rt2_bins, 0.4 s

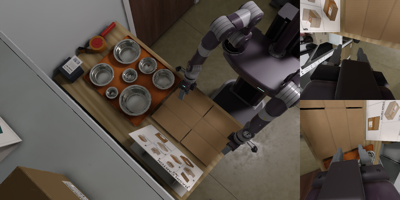R 414 -227 1029, 44 11 -89, 89 6 45, 50. L 481 146 1018, 43 -6 -90, -90 8 -43, 50. Base. Camera 860 87 2649, -17 -25 -95, -69 72 -7

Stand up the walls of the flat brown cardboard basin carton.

0 138 119 115 118 124 187 120 131 117 116 134 125 68 119 128 128 128
